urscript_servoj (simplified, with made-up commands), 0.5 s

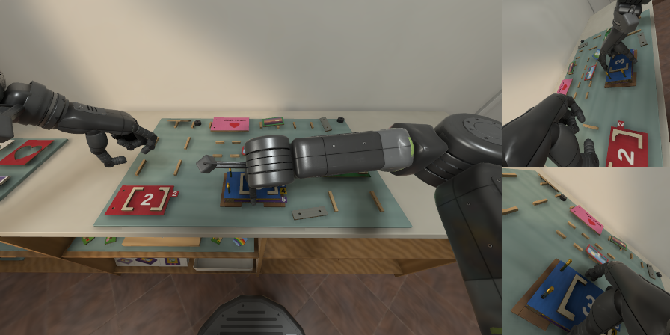R joints 107 22 -89 120 57 -93 97, 467 -3 40, 0 2 -100, 100 1 0, 96, tips 15 -10 124, 24 103 125, 6 104 125, -10 41 64, -21 39 59. L joints 116 74 -80 115 108 -72 -7, 457 263 146, 0 0 -100, -64 77 0, 18, tips 17 -24 106, 17 -70 107, 7 -43 74, -9 -40 66, -21 -39 60. Torso joints 147. Base. Head 0 36. Camera 190 2 419, 66 0 -75, 0 -100 0
right: servoj([1.8593, 0.3869, -1.5615, 2.0970, 0.9970, -1.6264, 1.6898])
right: rq_move(0)
right: set_thumb([0.015, -0.010, 0.124])
right: set_index([0.024, 0.103, 0.125])
right: set_middle([0.006, 0.104, 0.125])
right: set_ring([-0.010, 0.041, 0.064])
right: set_little([-0.021, 0.039, 0.059])
left: servoj([2.0186, 1.2918, -1.3969, 2.0003, 1.8800, -1.2548, -0.1237])
left: rq_move(208)
left: set_thumb([0.017, -0.024, 0.106])
left: set_index([0.017, -0.070, 0.107])
left: set_middle([0.007, -0.043, 0.074])
left: set_ring([-0.009, -0.040, 0.066])
left: set_little([-0.021, -0.039, 0.060])
set_torso([0.147])
set_base([0.000, 0.000, 0.0000])
set_head([0.0015, 0.6287])

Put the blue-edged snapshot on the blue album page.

right: servoj([1.8962, 0.3903, -1.5159, 2.0883, 1.0544, -1.6502, 1.6625])
right: set_thumb([0.015, -0.009, 0.124])
right: set_ring([-0.010, 0.040, 0.066])
left: rq_move(209)
left: set_thumb([0.016, -0.024, 0.106])
left: set_little([-0.021, -0.039, 0.059])
set_base([0.000, 0.000, 0.0002])
